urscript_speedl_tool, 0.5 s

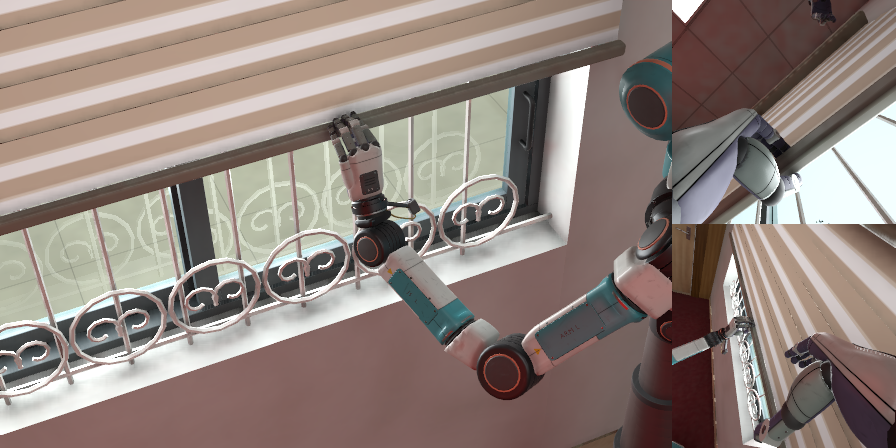R 340 901 1601, 0 100 0, -93 0 38, 93, tips 15 -10 122, 21 103 119, 4 105 123, -13 105 119, -28 101 98. L -25 1193 1611, -37 -34 87, -13 94 31, 26, tips 15 -19 122, 21 -60 122, 4 -61 121, -13 -60 120, -28 -62 108. Camera 2674, -3 66 75, 100 4 0

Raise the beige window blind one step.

speedl(in_tool([0.000, 0.000, 0.000, 0.00, 0.00, 0.00]), a=5) # right
rq_move(0) # right
set_thumb([0.000, 0.000, 0.000]) # right
set_index([0.000, 0.000, 0.000]) # right
set_middle([0.000, 0.000, 0.000]) # right
set_ring([0.000, 0.000, 0.000]) # right
set_little([0.000, 0.000, 0.000]) # right
speedl(in_tool([0.001, -0.152, 0.059, 0.00, 0.00, 0.00]), a=5) # left
rq_move(227) # left
set_thumb([0.004, -0.016, -0.012]) # left
set_index([0.001, 0.008, -0.003]) # left
set_middle([0.000, 0.005, -0.001]) # left
set_ring([0.001, 0.003, -0.001]) # left
set_little([0.001, 0.003, 0.000]) # left
